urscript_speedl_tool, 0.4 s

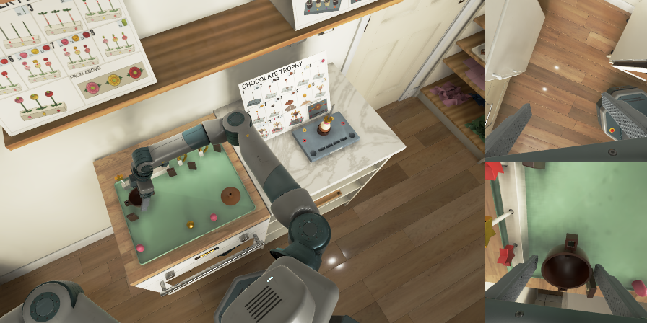R -435 1135 423, -33 93 -17, 45 0 -90, 102. L -661 992 -234, 0 100 0, 52 0 85, 128. Base. Camera 2063, -1 89 46, 100 2 0

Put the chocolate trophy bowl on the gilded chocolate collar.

speedl(in_tool([-0.001, 0.001, 0.000, 0.00, 0.00, 0.00]), a=5) # right
rq_move(70) # right
speedl(in_tool([0.000, 0.000, 0.000, 0.00, 0.00, 0.00]), a=5) # left
rq_move(0) # left
set_base([0.000, 0.000, 0.000])
